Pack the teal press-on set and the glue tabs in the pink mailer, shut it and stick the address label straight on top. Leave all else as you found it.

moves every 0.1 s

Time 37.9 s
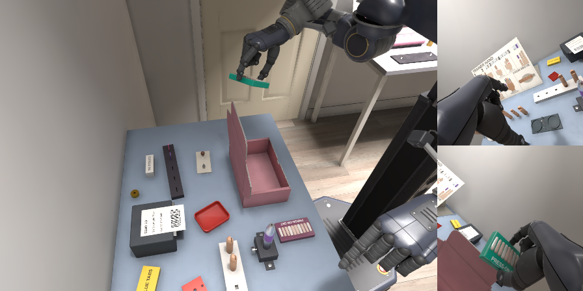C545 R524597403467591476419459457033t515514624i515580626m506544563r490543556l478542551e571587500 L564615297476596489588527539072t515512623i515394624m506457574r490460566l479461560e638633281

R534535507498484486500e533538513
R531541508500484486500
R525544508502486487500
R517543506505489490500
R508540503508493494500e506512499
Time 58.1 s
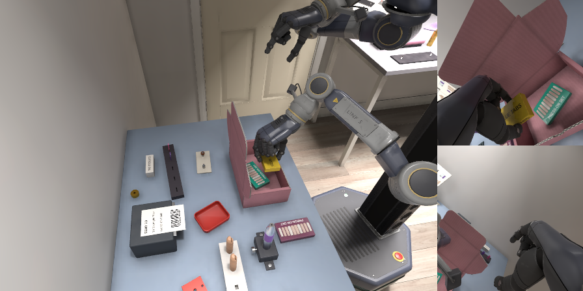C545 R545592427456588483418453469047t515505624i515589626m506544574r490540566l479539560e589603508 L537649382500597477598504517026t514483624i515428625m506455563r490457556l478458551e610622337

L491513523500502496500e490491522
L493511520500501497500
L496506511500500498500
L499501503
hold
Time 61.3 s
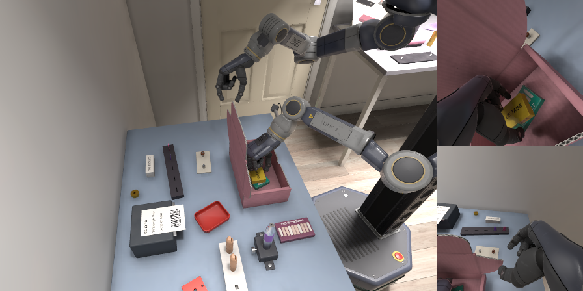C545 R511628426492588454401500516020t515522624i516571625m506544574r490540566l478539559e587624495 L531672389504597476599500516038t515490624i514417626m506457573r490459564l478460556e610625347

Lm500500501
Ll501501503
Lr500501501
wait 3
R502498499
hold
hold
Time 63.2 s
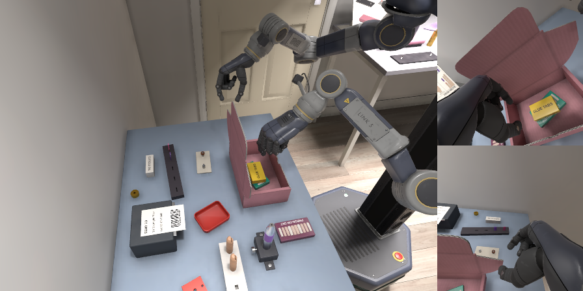C545 R511628426493588454401500516020t515522624i516571625m506544574r490540566l478539559e587624495 L540640380496600500596504527020t515478624i515431625m506456573r490460566l479460559e612624333

L510465461516493505500t500497500i500503500e516505470
L505474465513494504500t501493499i501507499m500500498r500500498l500500498
L499482470511495503500t500501500i500499500m500500501r500500501l501500500
L491486467512495503500r500500501l500500501
L483487461514495504500l500500501
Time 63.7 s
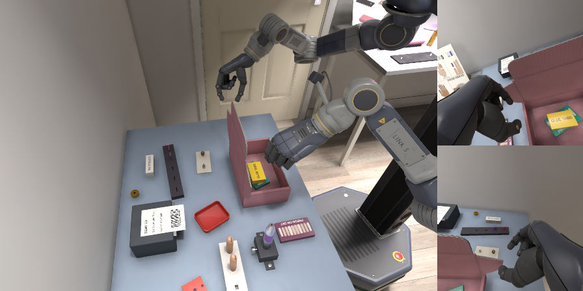C545 R511628426492588454401500516020t515522624i516571625m506544574r490540566l478539559e587624495 L538628361487596524592503539019t515477624i516430625m506456574r490460566l479461560e619627321

L474493458515495505500
L468499461514495505500
L472502471511496503500e501498495
L480502482507497502500e499496497
L490501491503498502500
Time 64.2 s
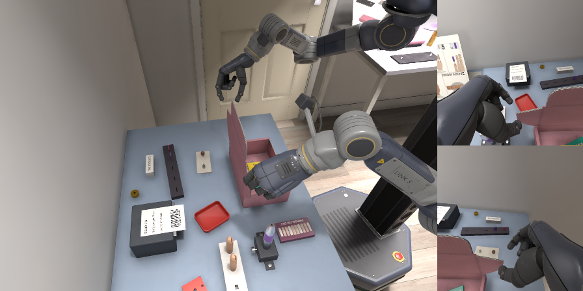C545 R511628426492588454401500516020t515522624i516571625m506544574r490540566l478539559e587624495 L524627346479589542589500545020t515478624i515429625m506456575r490460566l479461560e621627318

L498500498
hold
hold
hold
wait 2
L501499501
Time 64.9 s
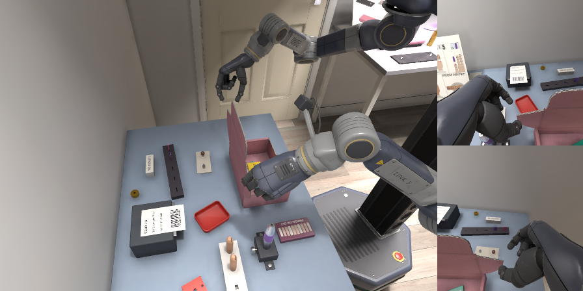C545 R511628426492588454401500516020t515522624i516571625m506544574r490540566l478539559e587624495 L524628346478588541589500546020t515478624i515429625m506456575r490460566l479461560e621627318

hold
hold
hold
R501508495 L500508504
R500516491t500503500i500497500 L498516508t500496500i499503500
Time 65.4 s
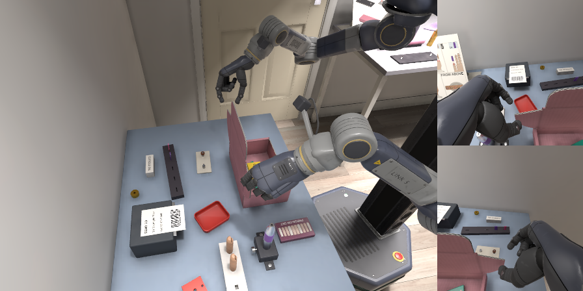C545 R511630425493588454401500516020t515522624i516571625m506544574r490540566l478539559e588625495 L523630348478588541589500546020t515478624i515429625m506456575r490460566l479461560e621627319

R499518490t500504500i500496500 L497519509i499504500
R500516491t500504500i500496500 L497517507t500496500i500504500
R501514492t499504500i499496500 L498515506t500497500i500505500
R501512493t499504500i499496500 L498512506t500497500i500504500
R501507495t500504500i500495500 L500507504500499500500t500497500i500505500
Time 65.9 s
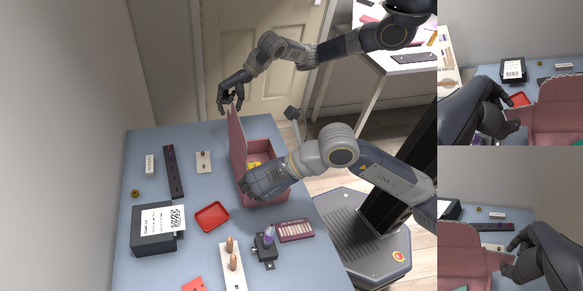C545 R510638421493588454401500516010t515529624i515565625m506544574r490540566l478539559e589629492 L521639352478588541589500546011t515472624i515436625m506456574r490460566l479461560e622631322

R501502498500502500500t500504500i500495500e498498500 L501501501500498500500t500497500i501505500
R501499500500503500500t500504500i500495500 L502499500500498500500t500497500i501505500
R502498500500502500500t500503500i501495500 L502499500500498500500t500497500i501505500
R502499499500503500500t500504500i501495500 L502499500500497500500t500497500i500505500
R502500499500505500500t500504500i501495500 L502499500500495500500t500497500i500505500
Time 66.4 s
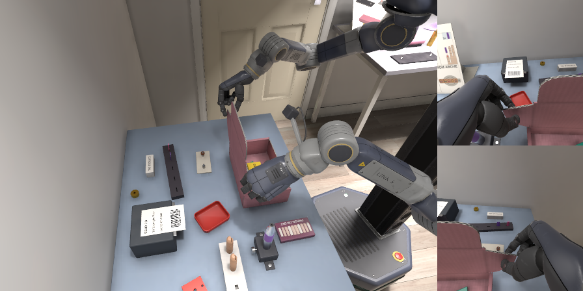C545 R510639420490588454402500521001t515535624i516557626m506544574r490540566l478539559e588629491 L521639352476589540586500550003t515468624i516444626m506456574r490460566l479461560e622632323

R504500500500510500500t500504500i500495500 L503500500500490500500t500496500i501505500
R505499500500515500500t500504500i500495500 L505500501500485500500i501505500
R506499499500518501500t500504500 L506499502500482501500t500496500
R507499498500518501500t500503499i501495498 L507499502500482502500t500496500i500502499e498502507
R508500498500517501500t502511496i503486495m500500498r500500498l501500498 L507499503501482502500t500497499i500506498e497501507
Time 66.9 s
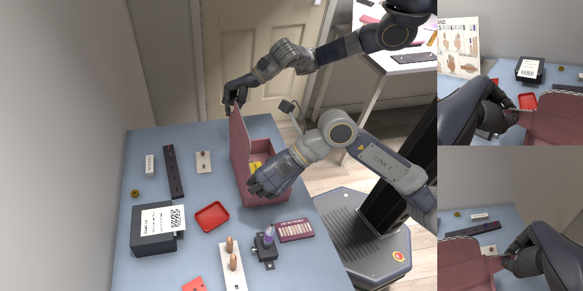C545 R512639420476588459413499549000t514538624i516553626m506544574r490540566l478539559e587631487 L523639352464588532568501574000t514463624i517447626m506456575r490460566l479461560e622633326

R508499498499517501500t503519492i504479490m500500497r500500497 L507500503501482501500t502489496i502515494m500500497r500500498l500500498
R509499498498518500500t504521491i504477489m500500497r500500497l501501497e492500487 L508500504502483500500t503482492i504523490r500500497l501500497
R511499497497518499500t504521491i503477489m500500497r500500497e491499486 L510500506503483500500t504479492i504524489m500500497r500500497
R513499495496517499500t506520491m500500497r500500497l501500498 L511500508504483500500t505480492m500500497r500500497l501499497
R514500493494516499500t507520492m500500497r500500497l500500498 L511500510506484501500i504522489m500500497r500500497
